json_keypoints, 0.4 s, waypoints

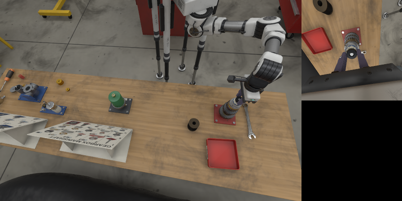R 762 -38 1023, 1 0 -100, -90 44 -1, 31. Base. Camera 943 -468 1715, -43 5 -90, 32 94 -10
{"arm": {"points": [761.2, -37.7, 1143.1, 785.0, -49.0, 1023.3, 739.2, -26.4, 1022.9]}, "base": [0.0, 0.0, 0.000]}

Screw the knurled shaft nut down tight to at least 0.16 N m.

{"arm": {"points": [761.6, -38.2, 1144.1, 764.2, -47.8, 1024.0, 759.9, -27.2, 1024.1]}, "base": [0.8, 0.6, 0.000]}
